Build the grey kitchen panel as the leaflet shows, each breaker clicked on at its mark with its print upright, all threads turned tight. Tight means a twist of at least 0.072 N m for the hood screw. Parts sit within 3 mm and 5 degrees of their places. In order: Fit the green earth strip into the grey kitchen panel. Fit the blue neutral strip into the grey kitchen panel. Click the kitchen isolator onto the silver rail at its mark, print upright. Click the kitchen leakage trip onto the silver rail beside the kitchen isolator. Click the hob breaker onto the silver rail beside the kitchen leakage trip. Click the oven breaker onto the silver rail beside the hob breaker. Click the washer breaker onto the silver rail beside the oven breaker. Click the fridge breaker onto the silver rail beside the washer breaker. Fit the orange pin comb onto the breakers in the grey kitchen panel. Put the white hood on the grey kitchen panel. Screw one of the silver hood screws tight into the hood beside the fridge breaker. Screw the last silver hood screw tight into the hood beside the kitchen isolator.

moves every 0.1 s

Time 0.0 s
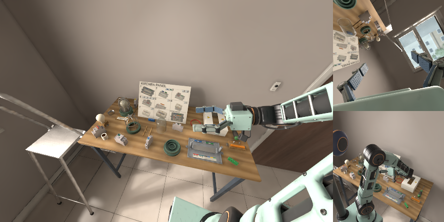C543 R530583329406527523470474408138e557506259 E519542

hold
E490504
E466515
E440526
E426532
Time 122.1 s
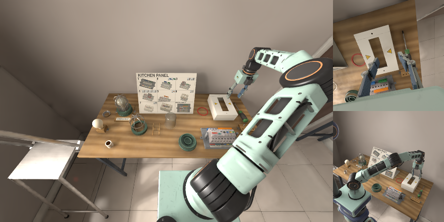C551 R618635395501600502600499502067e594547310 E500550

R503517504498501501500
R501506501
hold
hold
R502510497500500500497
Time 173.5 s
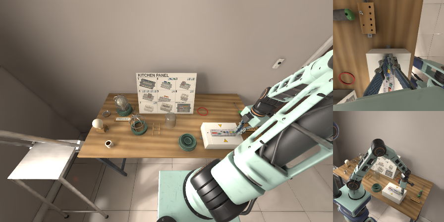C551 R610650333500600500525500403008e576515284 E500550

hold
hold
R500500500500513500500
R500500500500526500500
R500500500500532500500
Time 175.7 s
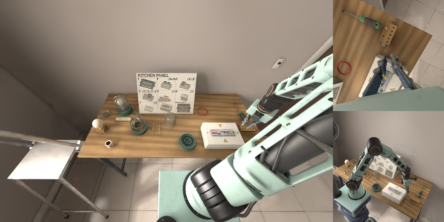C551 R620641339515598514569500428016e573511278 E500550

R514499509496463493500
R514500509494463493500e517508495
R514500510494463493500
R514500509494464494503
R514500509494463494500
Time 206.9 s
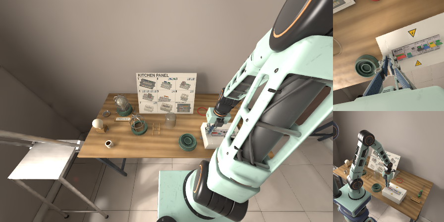C551 R565650332499600500598501482007e547507287 E500550

R499501499500556500500
R499501499500556500500
R499501499500556500500
R499501499500555500500
R499501499500556500500
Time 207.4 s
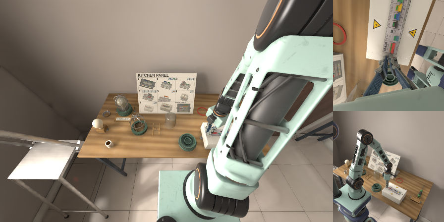C551 R565650332500600500535500406007e542507289 E500550

R499501499500556500500
R499501499500552500510
R499501499500532500505
R499501499500512500500
hold
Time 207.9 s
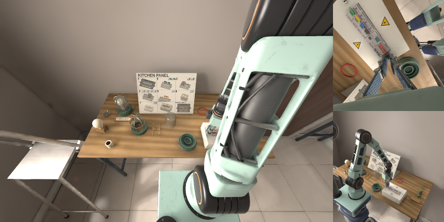C551 R565650332500600500466500406012e539507291 E500550

R500501500499497500503
R500496500499477500500
R500490501500456500500
R500488501500446501500
R500490500500445501500
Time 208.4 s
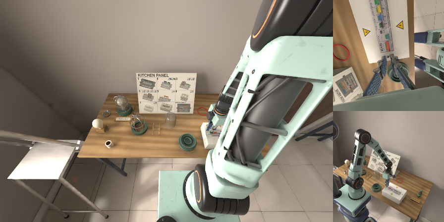C551 R565647332500600500520500402015e540506287 E500550

R500495500500445500500
R500499500500445500500
R500500500500446500500
R501500501500446500500
R500500500500444500500
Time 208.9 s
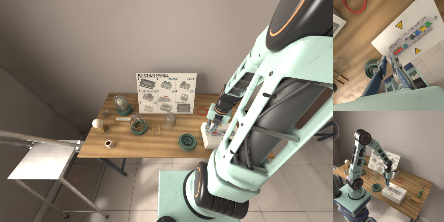C551 R565646332500600500594500466015e544505284 E500550

R500500500500445500500
R500500500499446500500
R500500500499445500500
R500500500500444500500
R500501500500445500500
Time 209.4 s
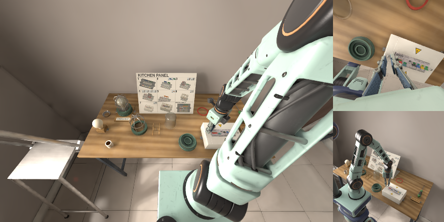C551 R564646332500600500576500565015e547505282 E500550

R500503500500446500500
R501505501500445500500
R501506500499445500500
R500507500499448500500
R500507500500468500500
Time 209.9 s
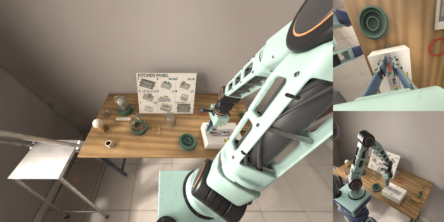C551 R565648332500600500486500599015e552506284 E500550

R500508499
R500505500500498500500
R500502500500500500485
hold
hold
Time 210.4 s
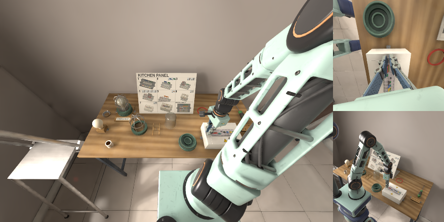C551 R565650332500600500476500597009e553507285 E500550

R500501499
hold
hold
hold
hold
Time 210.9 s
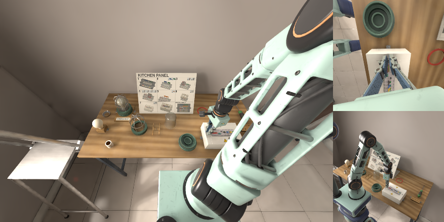C551 R565650332500600500476500597007e553507285 E500550

R500501499500523500500
R500501500500546500500
R500501500500554500500
R500501500500556500500
R500501500500557500500
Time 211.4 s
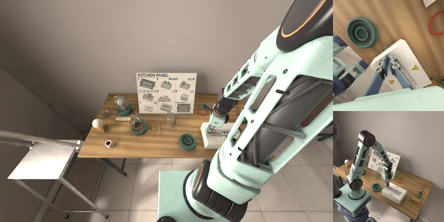C551 R565650332500600500538500593007e550507287 E500550

R500501500500556500500
R500501500500556500500
R500501500501556500500
R499501500501556500500
R499501500500556500500
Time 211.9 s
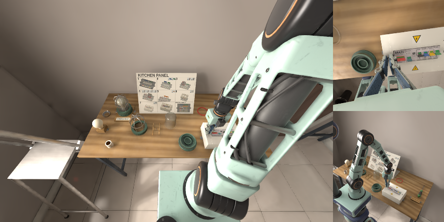C551 R565650332500600500600500503007e545507288 E500550

R499501500500555500500
R499501500500556500500
R499502500500556500500
R499502500500556500500
R499502500500556500500
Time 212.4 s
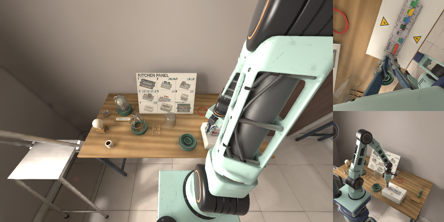C551 R565650332500600500554500416007e540507291 E500550

R499502499500556500500
R499502499500556500500
R499502499500552500510
R499502499500533500505
R499502500500513500500
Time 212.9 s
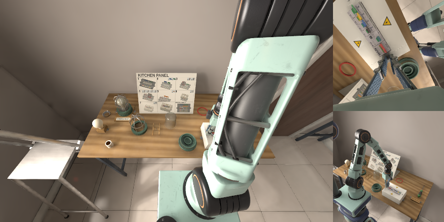C551 R565650332500600500468500405012e535508292 E500550

hold
R499501500499497500503
R499496500500477500500
R499490500500456500500
R501488500500447500500
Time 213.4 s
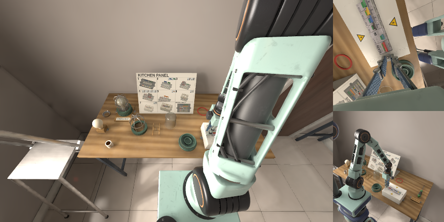C551 R564648332500600500498500400015e536506289 E500550

R501491501500445501500
R500496501500445501500
R500499500500445500500
R500500500500445500500
R500500500500445500500
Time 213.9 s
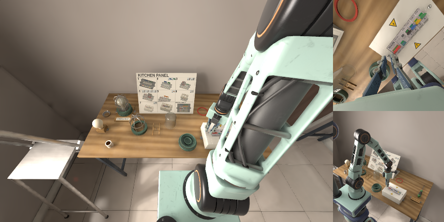C551 R565646332500600500580500440015e541505285 E500550

R501500500500446500500
R500500500500445500500
R500500500500445500500
R500500500500445500500
R500500500500445500500
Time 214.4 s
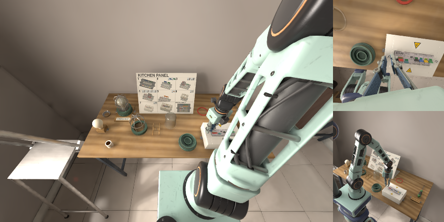C551 R565646332500600500588500547015e544505284 E500550

R500500500500445500500
R500503500500446500500
R500505500499445500500
R500506500499445500500
R500507500500449500500
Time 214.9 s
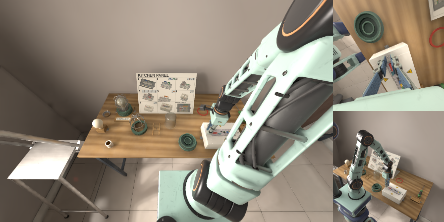C551 R565648332500600499504501600015e549506284 E500550

R500508500500469500500
R500508500500489500500
R500505500
R501502499500500500485
hold
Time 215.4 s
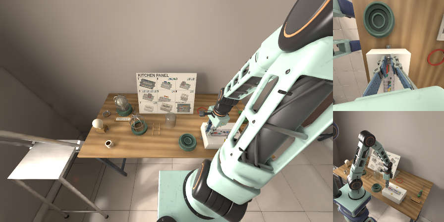C551 R565650332500600500475500597015e551507286 E500550

hold
hold
hold
hold
hold
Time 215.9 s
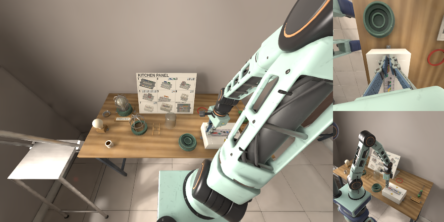C551 R565650332500600500475500597008e551507286 E500550

hold
R500501500500524500500
R500501499500547500500
R500501499500555500500
R500502499500555500500
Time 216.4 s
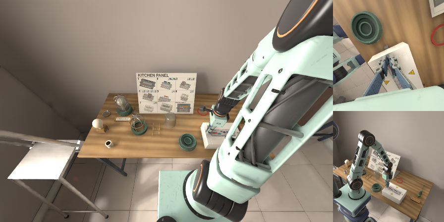C551 R565650332500600500529500596008e549507287 E500550

R500502499500556500500
R500502499500556500500
R500502499500556500500
R500502499500557500500
R500502499500557500500
